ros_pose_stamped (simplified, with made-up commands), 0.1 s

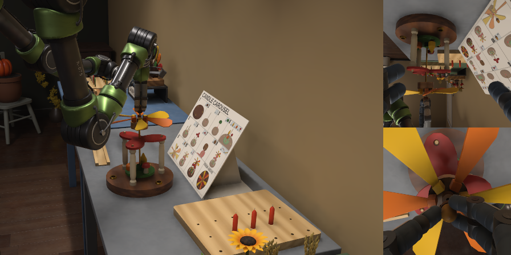R 474 -81 281, -4 -1 -100, -64 -77 3, 7, tips 0 -13 145, 12 10 146, -12 11 147. L 661 167 221, -33 -79 -51, 90 -43 9, 90, tips 0 54 145, 12 -53 146, -12 -53 146. Base. Camera -493 -1123 685, 73 61 -32, 65 -76 3
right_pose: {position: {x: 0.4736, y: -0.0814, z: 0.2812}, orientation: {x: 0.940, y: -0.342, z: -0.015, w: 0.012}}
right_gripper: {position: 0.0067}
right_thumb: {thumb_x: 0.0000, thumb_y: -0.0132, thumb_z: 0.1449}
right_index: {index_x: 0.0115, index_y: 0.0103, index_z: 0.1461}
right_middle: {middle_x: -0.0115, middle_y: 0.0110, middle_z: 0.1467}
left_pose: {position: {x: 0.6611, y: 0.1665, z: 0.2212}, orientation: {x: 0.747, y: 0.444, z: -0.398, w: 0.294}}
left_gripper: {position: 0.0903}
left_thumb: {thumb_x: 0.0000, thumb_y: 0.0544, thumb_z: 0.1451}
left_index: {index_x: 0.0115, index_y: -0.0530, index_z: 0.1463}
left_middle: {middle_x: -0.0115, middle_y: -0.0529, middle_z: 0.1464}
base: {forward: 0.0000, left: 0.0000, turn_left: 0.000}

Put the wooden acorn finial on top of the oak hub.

right_pose: {position: {x: 0.4732, y: -0.0811, z: 0.2750}, orientation: {x: 0.939, y: -0.342, z: -0.017, w: 0.018}}
right_gripper: {position: 0.0000}
right_thumb: {thumb_x: 0.0000, thumb_y: -0.0084, thumb_z: 0.1432}
right_index: {index_x: 0.0115, index_y: 0.0074, index_z: 0.1451}
right_middle: {middle_x: -0.0115, middle_y: 0.0057, middle_z: 0.1447}
left_thumb: {thumb_x: 0.0000, thumb_y: 0.0550, thumb_z: 0.1451}
left_index: {index_x: 0.0115, index_y: -0.0531, index_z: 0.1461}
left_middle: {middle_x: -0.0115, middle_y: -0.0528, middle_z: 0.1462}
